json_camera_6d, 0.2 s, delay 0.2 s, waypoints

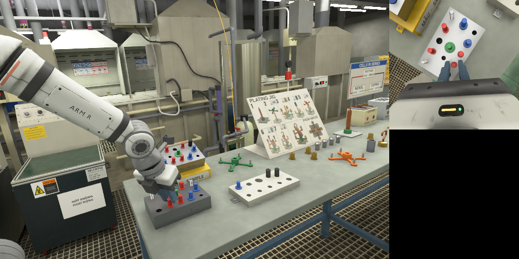R -73 193 620, 26 77 58, 89 5 -45, 20. Base. Camera 415, -9 -96 -26
{"arm": {"position": [-0.073, 0.193, 0.620], "rotation": [0.376, -0.636, 0.674, 0.891, 0.048, -0.452], "gripper": 0.020}, "base": [0.000, 0.000, 0.000]}

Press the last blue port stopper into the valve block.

{"arm": {"position": [-0.018, 0.159, 0.639], "rotation": [0.378, -0.635, 0.673, 0.889, 0.046, -0.456], "gripper": 0.020}, "base": [0.001, 0.000, 0.000]}
